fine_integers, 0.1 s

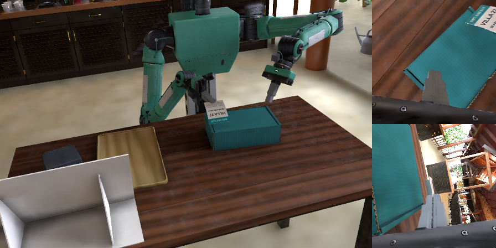R 586 -94 147, 93 33 -15, 17 -2 99, 0. L 667 109 163, 27 -47 -84, -86 -51 0, 0. Base. Camera 1827 -383 749, -87 13 -48, 18 98 -7
58595,-9350,14699,11933,15515,14117,12,66656,10914,16252,24088,-13664,7053,0,0,0,0

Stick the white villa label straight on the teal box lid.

58266,-3816,14708,12098,15315,13938,0,66656,6455,15345,24078,-13652,7104,0,-7,12,-5
